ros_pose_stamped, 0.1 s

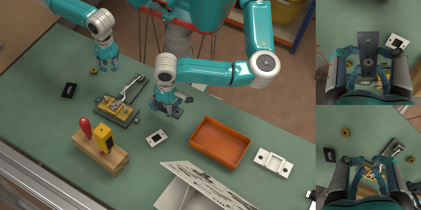R 416 -82 117, 1 0 -100, 27 96 0, 27, tips 0 -20 123, 20 0 123, 0 20 123, -20 0 123. L 456 174 83, 0 0 -100, 75 66 0, 53, tips 0 34 122, 34 0 122, 0 -33 122, -34 0 122. Base. Camera 1050 482 1130, -47 -27 -84, -48 88 -2
right_pose: {position: {x: 0.4161, y: -0.0819, z: 0.1174}, orientation: {x: 0.137, y: 0.991, z: 0.001, w: 0.003}}
right_gripper: {position: 0.0270}
right_thumb: {thumb_x: 0.0000, thumb_y: -0.0203, thumb_z: 0.1228}
right_index: {index_x: 0.0199, index_y: 0.0000, index_z: 0.1228}
right_middle: {middle_x: 0.0000, middle_y: 0.0201, middle_z: 0.1231}
right_ring: {ring_x: -0.0197, ring_y: 0.0000, ring_z: 0.1231}
left_pose: {position: {x: 0.4559, y: 0.1740, z: 0.0833}, orientation: {x: -0.411, y: -0.912, z: -0.001, w: 0.003}}
left_gripper: {position: 0.0532}
left_thumb: {thumb_x: 0.0000, thumb_y: 0.0336, thumb_z: 0.1224}
left_index: {index_x: 0.0337, index_y: 0.0000, index_z: 0.1223}
left_middle: {middle_x: 0.0000, middle_y: -0.0330, middle_z: 0.1224}
left_ring: {ring_x: -0.0343, ring_y: 0.0000, ring_z: 0.1223}
base: {forward: 0.0000, left: 0.0000, turn_left: 0.000}

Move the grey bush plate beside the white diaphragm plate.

right_pose: {position: {x: 0.4190, y: -0.0541, z: 0.1174}, orientation: {x: 0.323, y: 0.946, z: -0.001, w: 0.002}}
right_gripper: {position: 0.0281}
right_thumb: {thumb_x: 0.0000, thumb_y: -0.0207, thumb_z: 0.1230}
right_index: {index_x: 0.0208, index_y: 0.0000, index_z: 0.1231}
right_middle: {middle_x: 0.0000, middle_y: 0.0210, middle_z: 0.1234}
right_ring: {ring_x: -0.0203, ring_y: 0.0000, ring_z: 0.1234}
left_pose: {position: {x: 0.4547, y: 0.1776, z: 0.0583}, orientation: {x: -0.414, y: -0.910, z: -0.001, w: 0.003}}
left_gripper: {position: 0.0382}
left_thumb: {thumb_x: 0.0000, thumb_y: 0.0179, thumb_z: 0.1175}
left_index: {index_x: 0.0112, index_y: 0.0000, index_z: 0.1144}
left_middle: {middle_x: 0.0000, middle_y: -0.0109, middle_z: 0.1142}
left_ring: {ring_x: -0.0117, ring_y: 0.0000, ring_z: 0.1144}
